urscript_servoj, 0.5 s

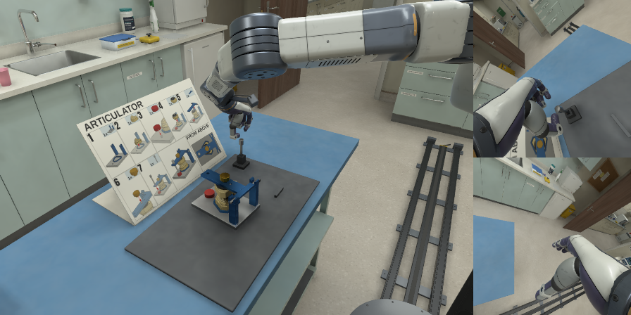R joints 106 15 -74 86 -111 99 -113, 583 2 538, 0 0 -100, 100 0 0, 96, tips 15 -12 123, 21 106 124, 4 106 125, -13 107 122, -28 104 102. L joints 80 69 -112 77 -43 40 104, 529 429 125, 1 0 -100, -59 81 0, 22, tips 17 -21 106, 17 -72 107, 6 -43 74, -10 -40 66, -21 -40 59. Torso joints 876. Base. Camera -317 792 630, 78 -32 -54, -38 -92 0
servoj([1.8527, 0.2695, -1.2875, 1.5090, -1.9359, 1.7199, -1.9802]) # right
rq_move(0) # right
set_thumb([0.015, -0.012, 0.123]) # right
set_index([0.021, 0.106, 0.124]) # right
set_middle([0.004, 0.106, 0.125]) # right
set_ring([-0.013, 0.107, 0.122]) # right
set_little([-0.028, 0.104, 0.102]) # right
servoj([1.3932, 1.2104, -1.9512, 1.3419, -0.7480, 0.6907, 1.8119]) # left
rq_move(198) # left
set_thumb([0.017, -0.021, 0.106]) # left
set_index([0.017, -0.072, 0.107]) # left
set_middle([0.006, -0.043, 0.074]) # left
set_ring([-0.010, -0.040, 0.066]) # left
set_little([-0.021, -0.040, 0.059]) # left
set_torso([0.876])
set_base([0.000, 0.000, 0.0000])

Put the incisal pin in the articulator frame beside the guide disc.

servoj([1.3464, 1.1822, -1.9386, 1.2990, -0.7171, 0.6871, 1.7666]) # left
rq_move(217) # left
set_thumb([0.017, -0.026, 0.106]) # left
set_index([0.018, -0.068, 0.107]) # left
set_middle([0.006, -0.043, 0.075]) # left
set_ring([-0.010, -0.039, 0.066]) # left
set_little([-0.021, -0.039, 0.059]) # left
set_base([0.000, 0.000, 0.0001])
